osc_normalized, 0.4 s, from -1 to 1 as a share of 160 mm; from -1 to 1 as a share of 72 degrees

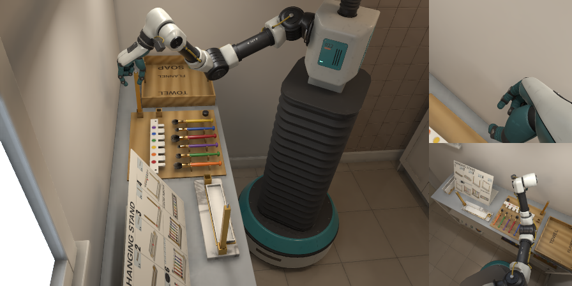R 522 -566 301, 0 0 -100, 69 -72 0, 17, tips 15 24 124, 15 69 125, 7 43 74, -10 40 66, -21 39 59. Base. Camera 1355 134 1016, -67 -30 -68, -46 89 6

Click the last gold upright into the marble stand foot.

[-0.016, 0.006, 0.009, 0.000, 0.000, 0.000, 0.65, 0.000, 0.000, 0.000, 0.000, 0.000, 0.000, 0.000, 0.000, 0.000, 0.000, 0.000, 0.000, 0.000, 0.000, 0.000, -0.283, -0.160, -0.111]
